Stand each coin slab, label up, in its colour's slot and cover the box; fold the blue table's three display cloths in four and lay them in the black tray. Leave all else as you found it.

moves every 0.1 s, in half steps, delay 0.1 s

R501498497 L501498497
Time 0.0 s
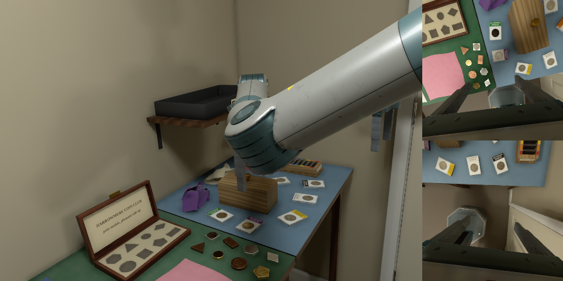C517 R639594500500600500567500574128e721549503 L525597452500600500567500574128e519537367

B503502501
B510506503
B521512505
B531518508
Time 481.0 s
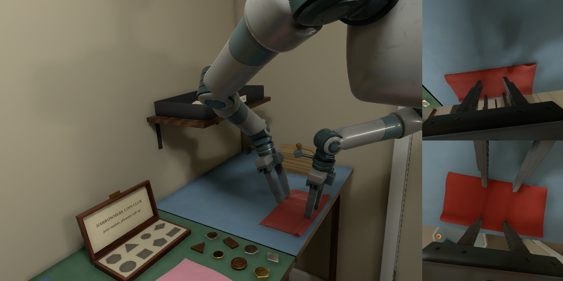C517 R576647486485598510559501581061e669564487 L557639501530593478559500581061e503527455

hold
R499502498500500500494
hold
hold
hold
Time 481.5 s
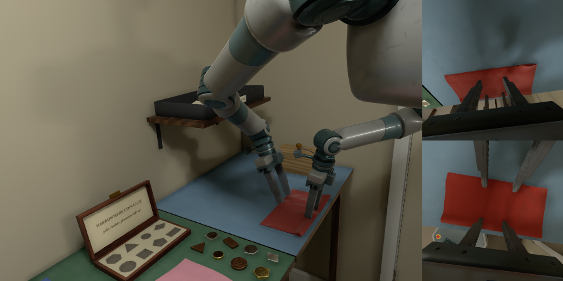C517 R576647486485598510559500581055e669564487 L557639501530593478559500581061e503527455

R501502497500500500494
hold
hold
hold
R499502498500500500494
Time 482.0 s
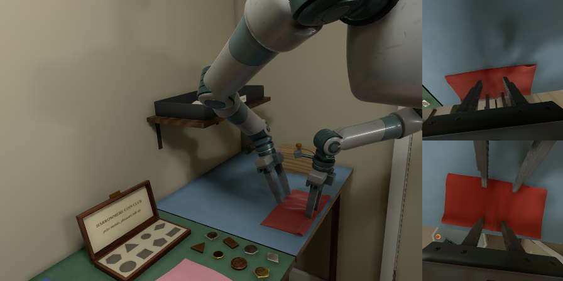C517 R576647486485598510559500581049e669564487 L557639501530593478559500581061e503527455

hold
hold
hold
R499502496500500500493
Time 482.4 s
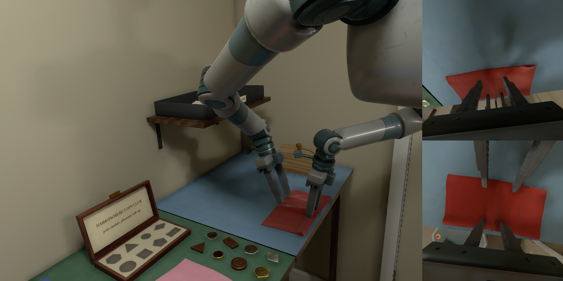C517 R576647486485598510559500581043e669564487 L557639501530593478559500581061e503527455

hold
hold
hold
R501502497500500500494
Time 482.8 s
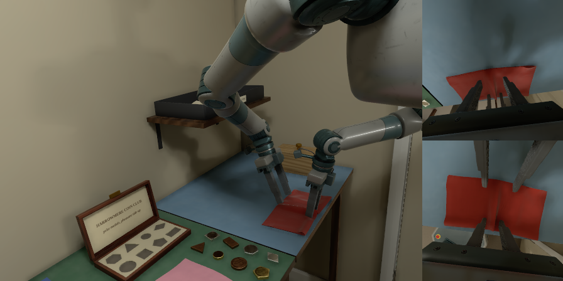C517 R576647486486598510559500581037e669564487 L557639501530593478559500581061e503527455

hold
hold
hold
R501502497500500500494
hold
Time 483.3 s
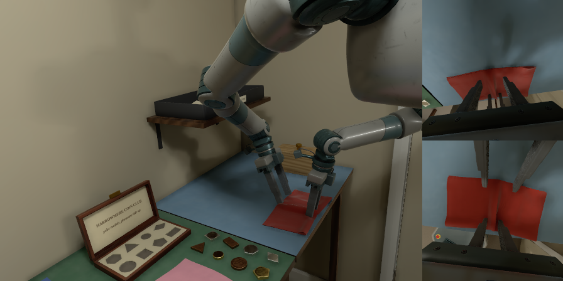C517 R576647486485598510559500581025e669564487 L557639501530593478559500581061e503527455

hold
hold
R499502498500500500493
hold
hold
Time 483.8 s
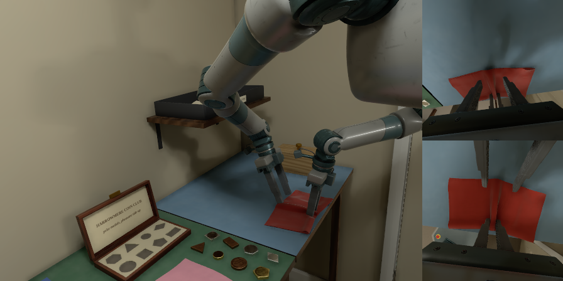C517 R576647486485598510558500581018e669564487 L557639501530593478559500581061e503527455

hold
R501502497500500500494
hold
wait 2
R501502497500500500493
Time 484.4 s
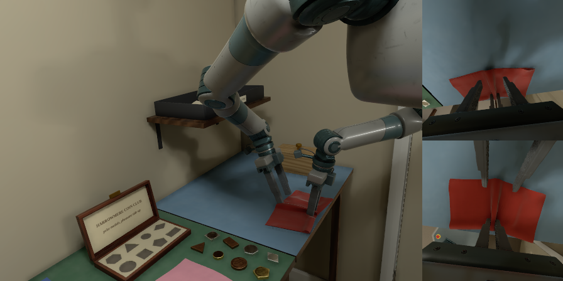C517 R576647486485598510558500581014e669564487 L557639501530593478559500581061e503527455

R501502497500500500493
R499502498500500500494
R499502498500500500494
R499502498500500500494
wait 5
L499504498
L499510496
L499520496
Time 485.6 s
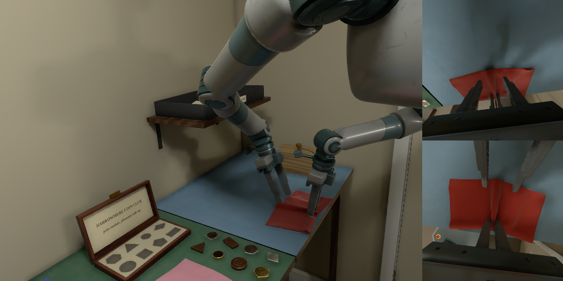C517 R576647486485598510558500581013e669564487 L557639501530593478559500581061e503527455

L498524494
L499524496
L499520496
L499516498
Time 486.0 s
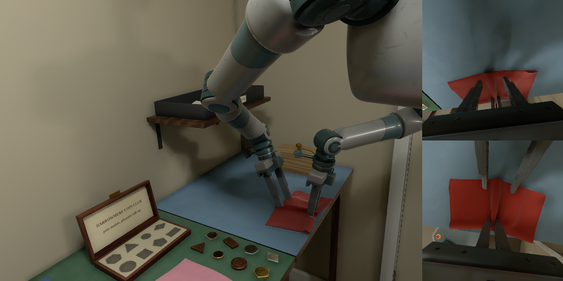C517 R576647486485598510558500581013e669564487 L557643501530593478559500581061e505530454

L499512496
L499508498
L499506498
hold
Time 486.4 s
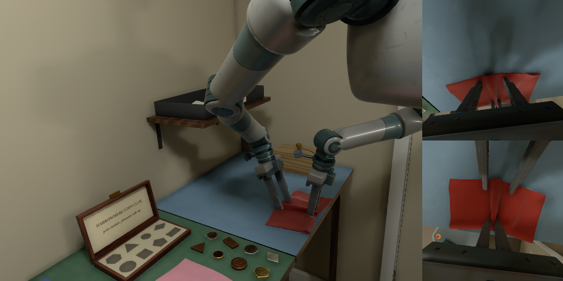C517 R576647486485598510558500581013e669564487 L557646501530593478559500581061e507533453

hold
hold
L499502498500500500494
hold
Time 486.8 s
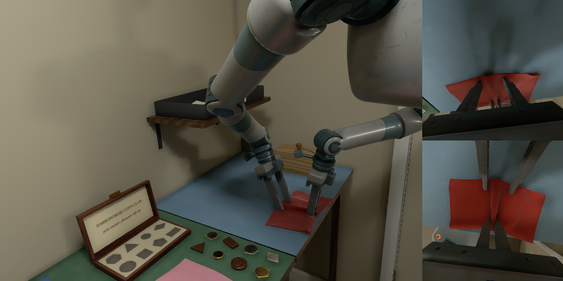C517 R576647486485598510558500581013e669564487 L557646501530593478559500581061e508533453

hold
L499502496
L499502496500500500494
hold
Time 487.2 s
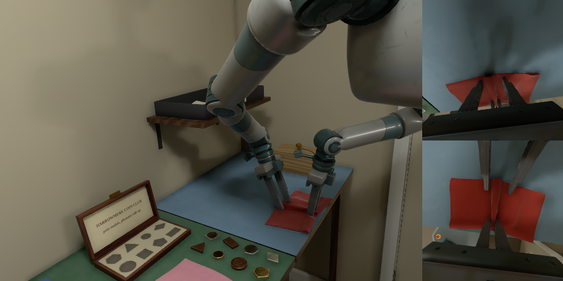C517 R576647486485598510558500581013e669564487 L557646501530593478559500581049e508533453

hold
hold
L499502496500500500494
hold
hold
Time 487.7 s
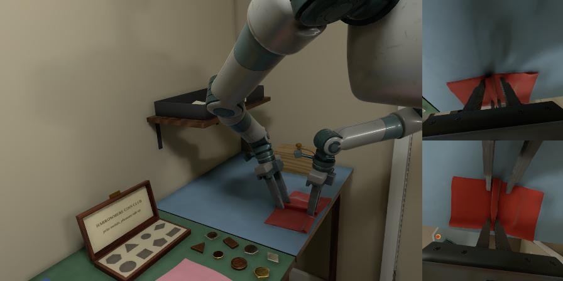C517 R576647486485598510558500581013e669564487 L557646501530593478559500581043e508533453

hold
L499502496500500500493
hold
hold
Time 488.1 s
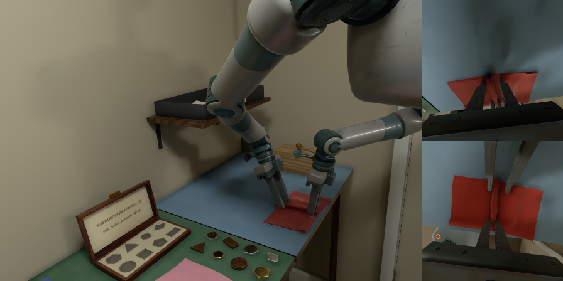C517 R576647486485598510558500581013e669564487 L557646501531593478559500581037e508533453

hold
L499502496503500501494
hold
hold
L499502496500500500500
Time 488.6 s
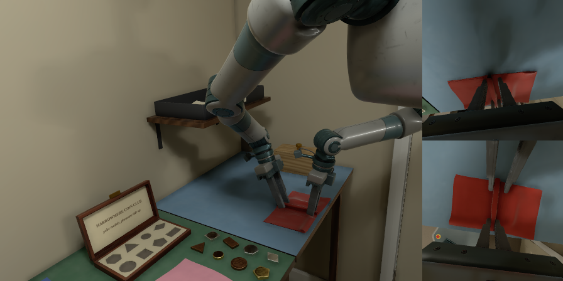C517 R576647486485598510558500581013e669564487 L557646501530593478559500581031e507533453

hold
L499502496500500500494
hold
hold
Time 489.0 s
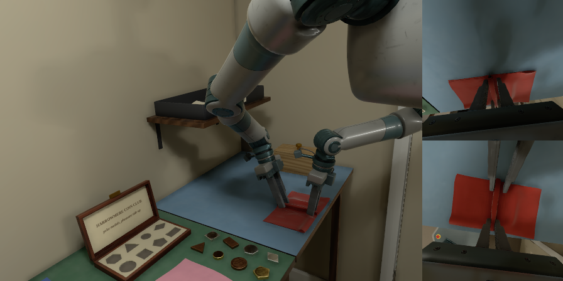C517 R576647486485598510558500581013e669564487 L556646501530593478559500581025e507533453

hold
L499502498500500500493
hold
hold
hold
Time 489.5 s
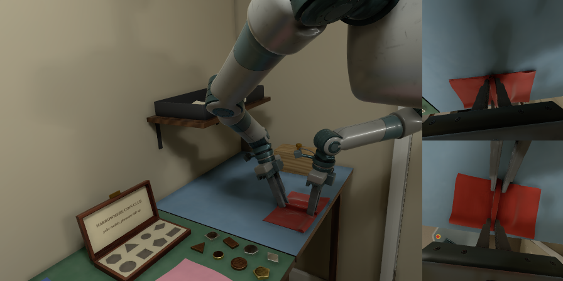C517 R576647486485598510558500581013e669564487 L556646501530593478559500581019e507533453

hold
L500502496500500500494
hold
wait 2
L501502497500500500493
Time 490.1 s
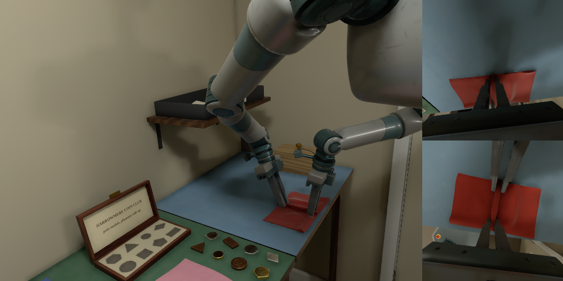C517 R576647486485598510558500581013e669564487 L556646501530593478559500581015e507533453

L501502497500500500493
L501504497500500500494
L501504497502500499494
L501504497502500499495
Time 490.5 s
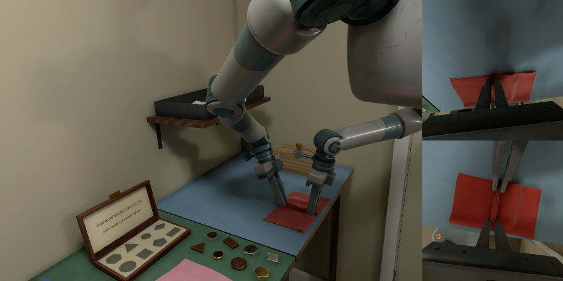C517 R576647486485598510558500581013e669564487 L556646501530593478559500581010e508533453

L501504497502500499495
L501504497500500500495
hold
hold
hold
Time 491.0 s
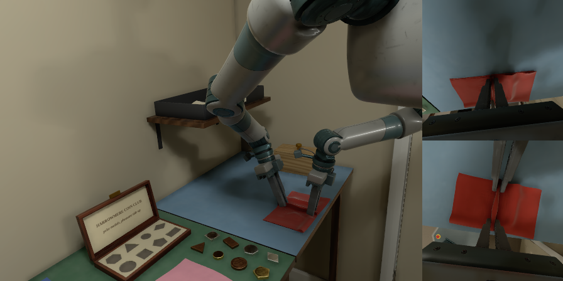C517 R576647486485598510558500581013e669564487 L556646501530593478559500581010e508533453

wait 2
R501492497 L501496497502498499500
R501482497500498500500 L501486497
R501468497 L500470496
R501456497 L500458496e475466507
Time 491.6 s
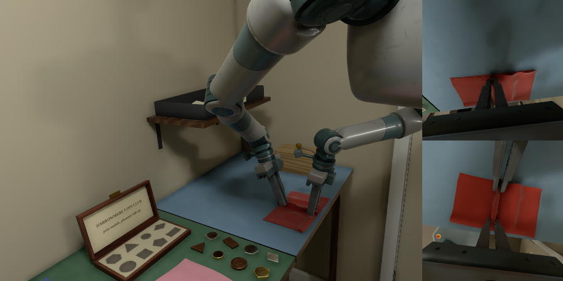C517 R576646486485598510558501581012e669564487 L557645501530593478558500581009e506532453

R500448496 L499448496
R500446496 L500444496
R501446497e496482523 L500446496500498500500
R502446499501498497500 L499446498
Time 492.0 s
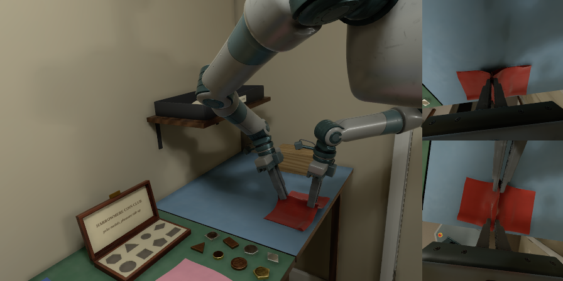C517 R577638486485598510558501582012e670562489 L557638501530593479558500581008e501526455

R503446501501496497500 L499446498501496497500
R503448501503494497500 L499446498503494497500
R503448503503492497500 L497446497503492497500
R503448503503490497500 L499446496503492497500e467460498
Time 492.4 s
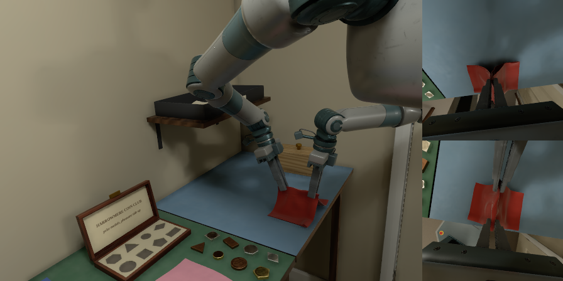C517 R577629487486598511556499583012e670558493 L557629501532593480556499583008e495519455

R505448507506490498500 L499446498503490497500
R503446507506490498500 L499446498506490498500
R502446506505490496500 L499446498506490498500
R502446506505490496500 L499446498506490498500
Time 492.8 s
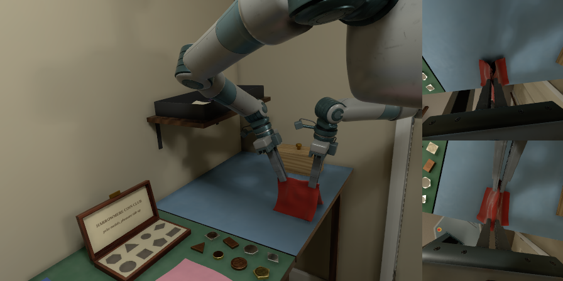C517 R578620488486598512551496586012e670555497 L557620501534593484552496586008e489512455

R503448507505490496500 L499446498503490497500
R504448505504490499500 L497448499503490497500
R502456506504492499500 L499456498503492497500
R503466503504494499500 L499464498504494499500
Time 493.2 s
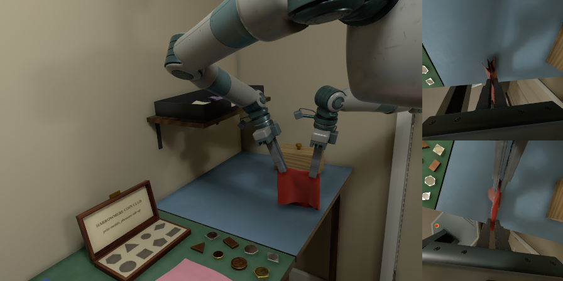C517 R578611489487598514546493589012e668552500 L556611501536593489546493588008e484505453

R503480501 Le493486498
R500488500
L500496496
hold
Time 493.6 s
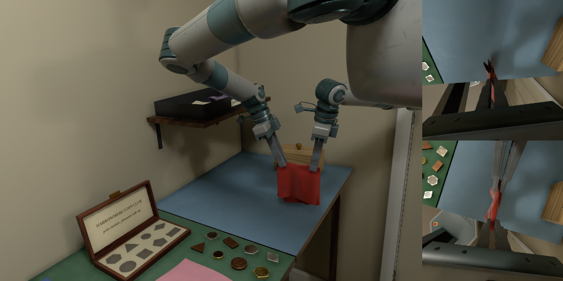C517 R578607490487598515544492590012e668550502 L556606501537593491544491589008e481502453

hold
hold
hold
hold
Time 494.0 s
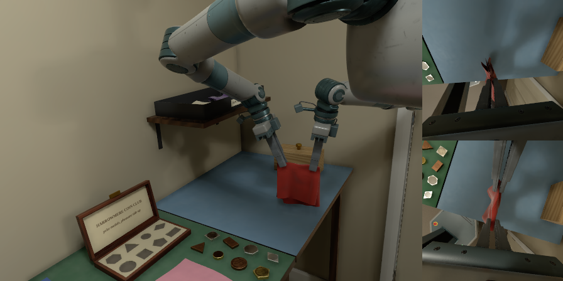C517 R578607490487598515544492590012e668550502 L556606501537592491544491589008e481502453

hold
hold
hold
hold
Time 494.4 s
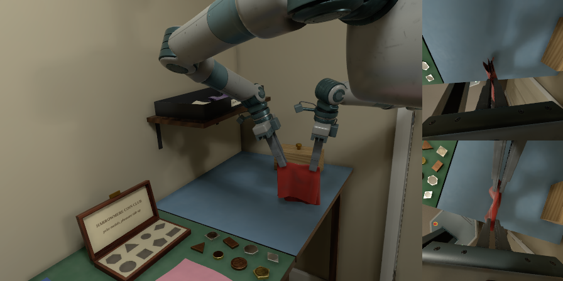C517 R578607490487598515544492590012e668550502 L556606501537592491544491589008e481502453

hold
hold
hold
hold
